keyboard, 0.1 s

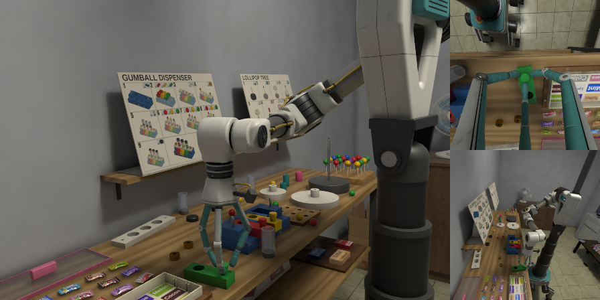R -18 387 787, 0 100 0, -93 0 -36, 27, tips 0 -19 199, 17 10 199, -18 10 199. Base. Camera 1235, -1 16 99, 100 4 0

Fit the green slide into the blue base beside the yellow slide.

> x24 thumb 0 -2 -1 index 0 0 -1 middle 0 0 -1
